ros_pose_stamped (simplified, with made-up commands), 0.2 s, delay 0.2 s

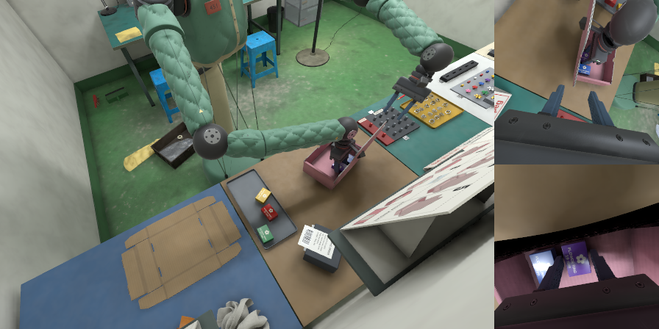R 831 -29 28, 17 -1 -98, -4 -100 1, 51. L 893 152 235, -11 -50 -86, -99 5 10, 46. Base. Camera 990 -685 905, -45 37 -81, 73 68 -9
right_pose: {position: {x: 0.8309, y: -0.0291, z: 0.0281}, orientation: {x: 0.996, y: -0.022, z: 0.087, w: 0.005}}
right_gripper: {position: 0.0507}
left_pose: {position: {x: 0.8930, y: 0.1519, z: 0.2355}, orientation: {x: 0.675, y: -0.689, z: 0.144, w: 0.220}}
left_gripper: {position: 0.0460}
base: {forward: 0.0000, left: 0.0000, turn_left: 0.000}

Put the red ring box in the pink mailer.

right_pose: {position: {x: 0.8303, y: -0.0293, z: 0.0606}, orientation: {x: 0.996, y: -0.022, z: 0.087, w: 0.005}}
right_gripper: {position: 0.0637}
left_pose: {position: {x: 0.8932, y: 0.1519, z: 0.2353}, orientation: {x: 0.675, y: -0.689, z: 0.144, w: 0.220}}
